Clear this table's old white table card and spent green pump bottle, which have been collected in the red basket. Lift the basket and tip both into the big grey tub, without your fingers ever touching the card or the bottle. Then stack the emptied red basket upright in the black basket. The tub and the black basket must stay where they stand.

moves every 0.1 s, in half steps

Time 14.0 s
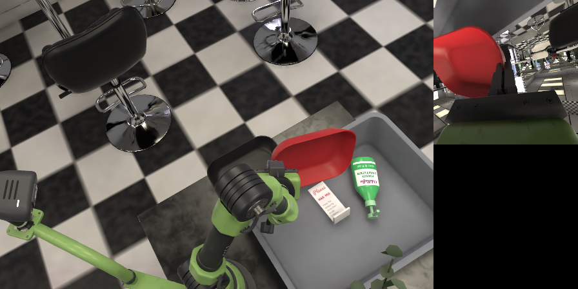C559 R500709351495564577400491501002

R470488522478492474500
R462488527472490468500
R454490528471488466500
R447492532469486465500
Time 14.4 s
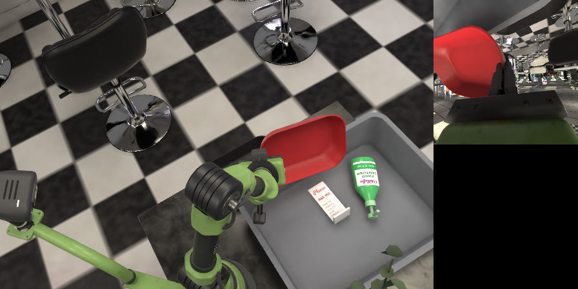C559 R494708356503575566400508496002

R441500531466486467500
R435508533464484469500
R429518532462484471500
R425526532460484475500
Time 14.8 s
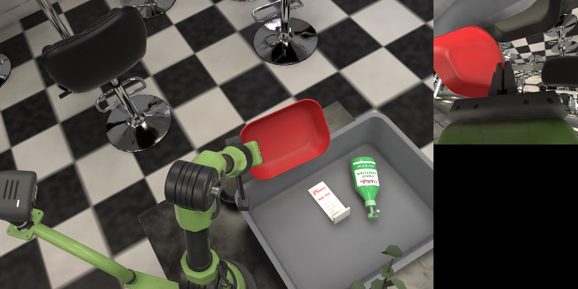C559 R484709361512585551404523484002

R423538530460484477500
R424548526457486481500
R424556520455488482500
R425560514453490484500
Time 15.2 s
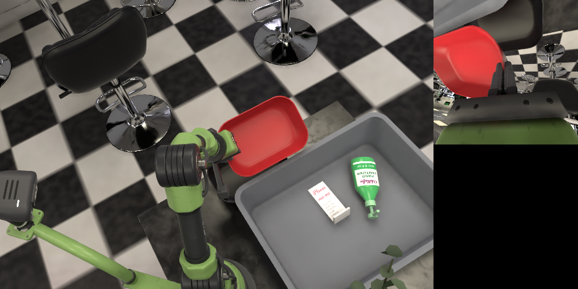C559 R472717365519593531408528471002

R427564506453490484500
R432568499453492484500
R441568489455492486500
R449566480455494486500
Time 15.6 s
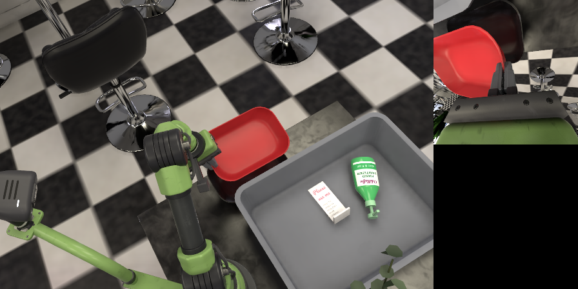C559 R461727365527596507412527460002

R464558471459498489500
R477550464463498489500
R487544465469500491500
R495542467474500494500
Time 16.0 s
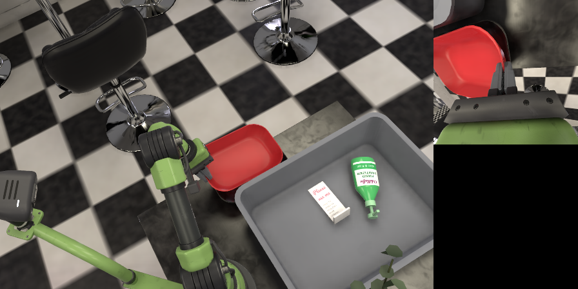C559 R457735360532594488414523454002

R500540478
R505538486490500497500
R506530494
R508522499
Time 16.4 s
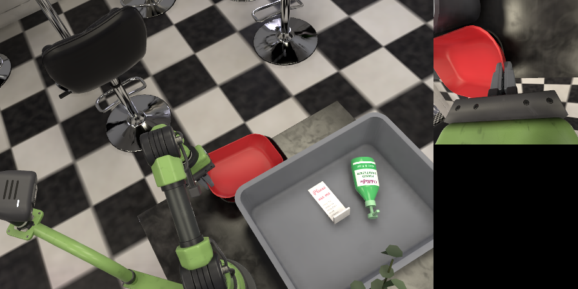C559 R458741357534592482415522453002

R506512498502500500500
hold
hold
R502502500498500500500
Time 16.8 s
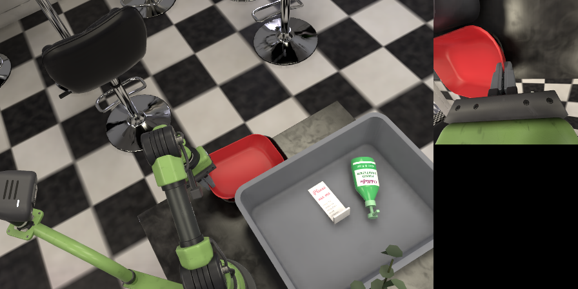C559 R458742357533593484415522453002

hold
hold
hold
R500500500500500500500
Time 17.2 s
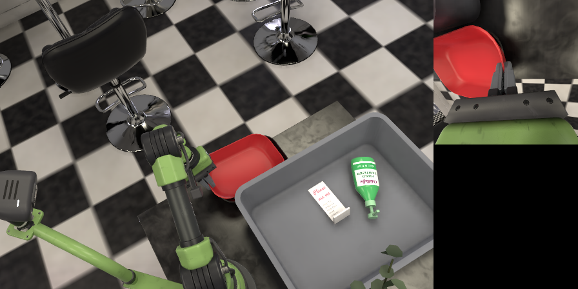C559 R458742358533593483415522453002

hold
hold
hold
R500500500500500500513
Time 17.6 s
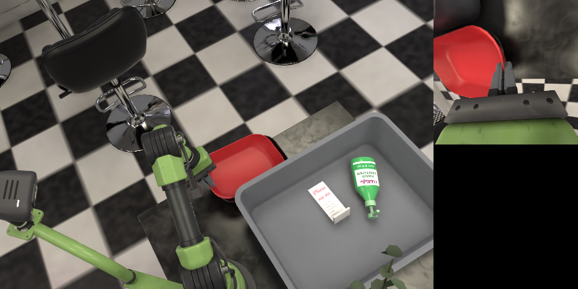C559 R458742358533593483415522453004

R500502498498500500500
hold
hold
hold
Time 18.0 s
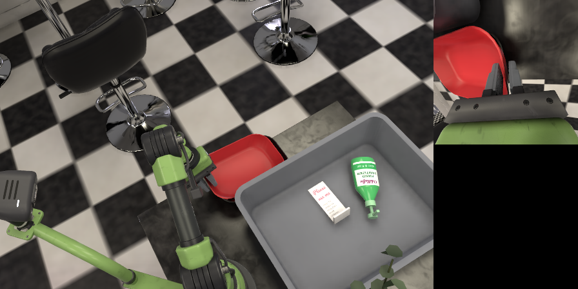C559 R458742357533593483415522453015

hold
R500496500
R498490502
R494478502
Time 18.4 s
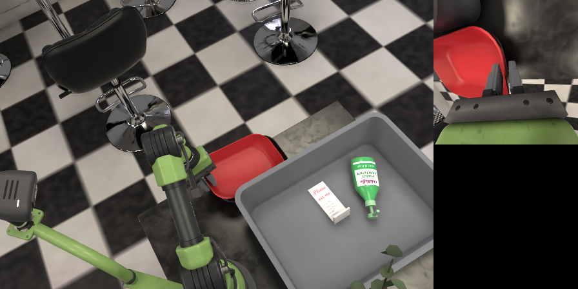C559 R458741357533593483415522453015

R488462501
R482442503500500500540
R476420504500500500540
R473410508500500500540
